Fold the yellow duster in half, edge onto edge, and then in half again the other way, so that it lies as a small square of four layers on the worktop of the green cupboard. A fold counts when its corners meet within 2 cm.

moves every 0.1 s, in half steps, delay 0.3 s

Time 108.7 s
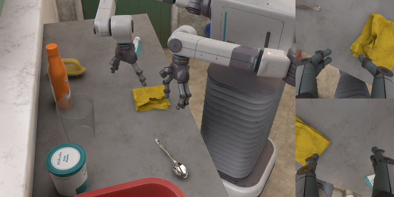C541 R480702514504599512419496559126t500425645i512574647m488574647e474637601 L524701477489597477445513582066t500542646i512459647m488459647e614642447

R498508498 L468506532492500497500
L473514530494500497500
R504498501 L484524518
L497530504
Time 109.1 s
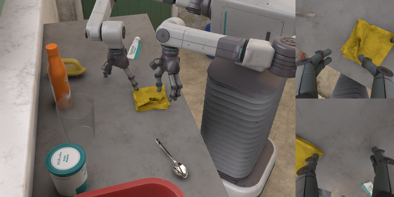C541 R473707512504599512419496559126t500425645i512574647m488574647e473638599 L515698484493596472446520582066t500542646i512459647m488459647e602640458

L509520491
L514504484
L518496480
R502496502 L518496480
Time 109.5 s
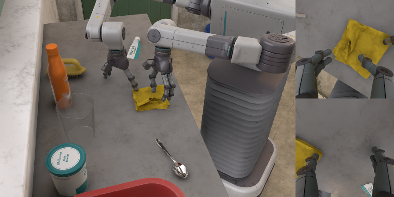C541 R473707513504599512419496559126t500425645i512574647m488574647e473638599 L512704487494595470446522581066t500542646i512459647m488459647e599642460

L518496480
L518496480
L520498479
L520498481502500502500
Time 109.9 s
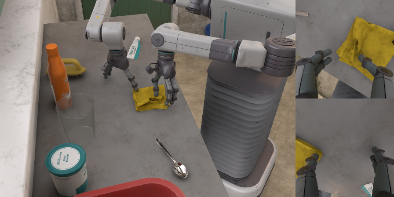C541 R473707512504599512419496559126t500425645i512574647m488574647e473638599 L515704483494595470446522581066t500542646i512459647m488459647e603642457

L522498481
L522498479502500502500
L520500479504500501500
L520500479504500503500
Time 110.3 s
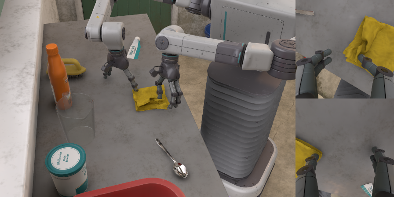C541 R473707512504599512419496559126t500425645i512574647m488574647e473638599 L518704479493595471446521581066t500542646i512459647m488459647e606642453

L518500484504500503500
L518500484
L513500490502500502500
hold
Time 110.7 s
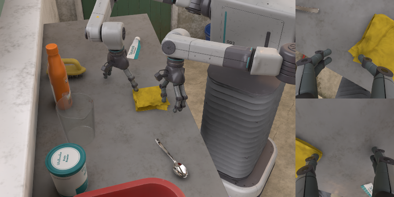C541 R473707512504599512419496559126t500425645i512574647m488574647e473638599 L522705475492596473445518582066t500543646i512459647m488459647e611642449

hold
Lt500499499
L502496502
L495494507
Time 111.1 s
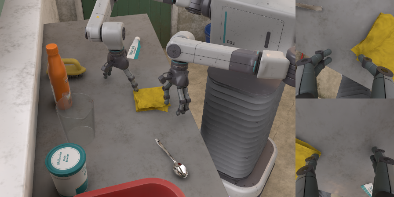C541 R473707512504599512419496559126t500425645i512574647m488574647e473638599 L524705472490596475445516582066t500543646i512459647m488459647e615643446

L488494514t500499500
L484494518
L482492518
L484488518
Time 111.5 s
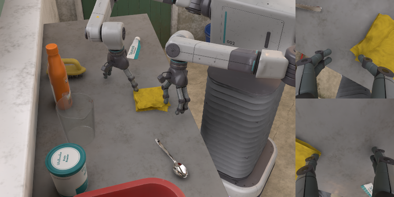C541 R473707512504599512419496559126t500425645i512574647m488574647e473638599 L523705474490596475445516582066t500542645i512459647m488459647e613643447

L488484518
L498478512t500501500
L503472508
L508470501502500502500
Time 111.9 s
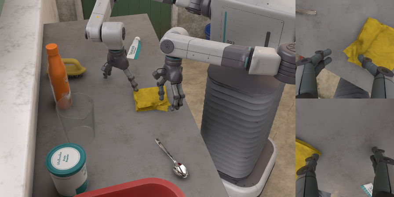C541 R473707513504599512419496559126t500425645i512574647m488574647e473638599 L519703477491596475445516582065t500542645i512459647m488459647e609642451

L512474499
L510484499502500502500
hold
hold
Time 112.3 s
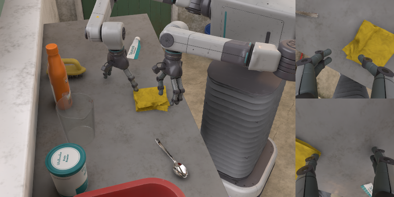C541 R473707512504599512419496559126t500425645i512574647m488574647e473638599 L519698478490596476445515582066t500542645i512459647m488459647e610640450

L497498504508496499500
L491498509516490500500
L487500512522488499500
L485504512524488501500
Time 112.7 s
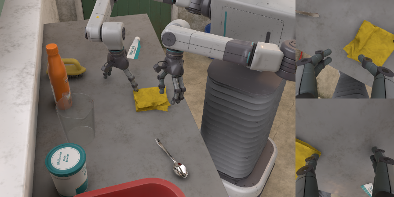C541 R473707513504599512419496559126t500425645i512574647m488574647e473638599 L519697478490597478444513582066t500542645i512459647m488459647e610641450

L485506512524488501500
L488508514522488501500
L488514514522488501500
L487522512522490501500
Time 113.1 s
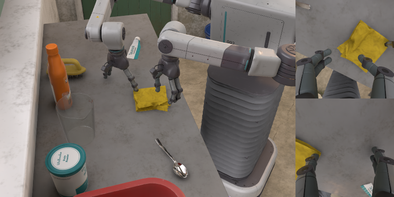C541 R473707512504599512419496559126t500425645i512574647m488574647e473638599 L516698481491599494437499578066t500542645i512459647m488459647e609646451

L491528507516492502500
L495528507510496503500
L495518509
L492504513
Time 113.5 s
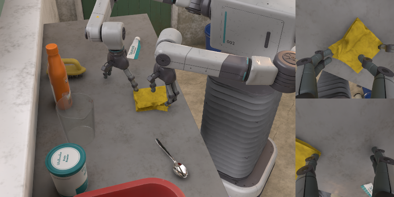C541 R473707512504599512419496559126t500425645i512574647m488574647e473638599 L512703484491599508431487572066t500542645i512459647m488459647e608652451

L488498518
L488496518
L490494515
L490490513
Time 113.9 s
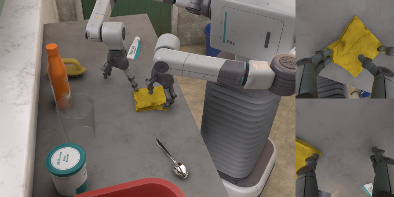C541 R473707512504599512419496559126t500425645i512574647m488574647e473638599 L511706486490599511431485571066t500542645i512459647m488459647e607654452

L492486513
L495482511
L497478508
L497476506
